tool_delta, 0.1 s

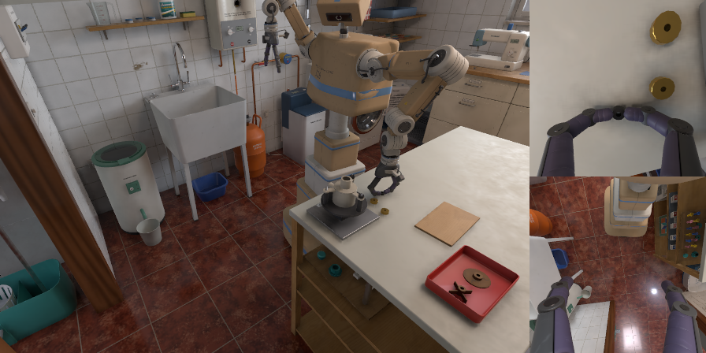R 20 315 1407, 0 100 0, 39 0 -92, 126, tips 0 -74 146, 0 74 147. L 421 699 907, 0 100 0, -96 0 -26, 13, tips 0 16 129, 0 -13 129. Base. Camera 702, -3 55 84, 100 5 0

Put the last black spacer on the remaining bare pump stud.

R500500500 L500499483500500500487t500497498i500506498 B500500500
